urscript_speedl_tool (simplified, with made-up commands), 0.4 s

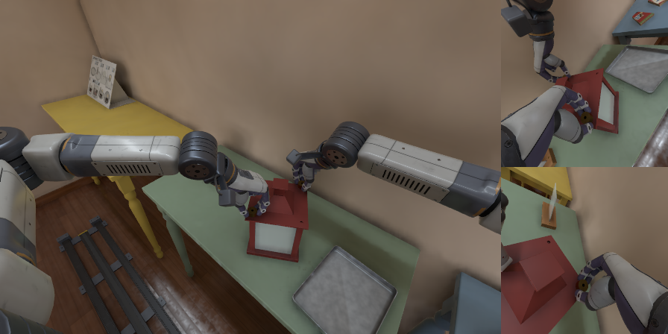R 151 429 461, 1 100 -1, -25 1 97, 16, tips 16 31 124, 24 62 125, 6 62 125, -10 41 58, -22 41 53. L 4 430 359, 0 100 0, -91 0 -42, 16, tips 14 -32 124, 24 -63 125, 6 -63 125, -10 -41 58, -21 -40 53. Base. Camera 1398, 0 62 78, 100 0 0

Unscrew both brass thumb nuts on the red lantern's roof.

right: speedl(in_tool([-0.001, -0.001, -0.001, 0.02, -0.01, -1.52]), a=5)
right: rq_move(250)
right: set_thumb([0.000, 0.007, -0.005])
right: set_index([-0.002, -0.003, -0.002])
right: set_middle([0.000, -0.005, -0.003])
right: set_ring([0.000, 0.005, -0.004])
right: set_little([-0.001, 0.002, -0.003])
left: speedl(in_tool([-0.001, -0.001, -0.001, 0.00, 0.01, -1.53]), a=5)
left: rq_move(252)
left: set_thumb([0.000, -0.001, 0.000])
left: set_index([-0.001, 0.001, 0.000])
left: set_middle([-0.002, 0.000, -0.001])
left: set_ring([-0.002, -0.003, -0.004])
left: set_little([-0.001, -0.003, -0.002])
set_base([0.000, 0.000, 0.000])
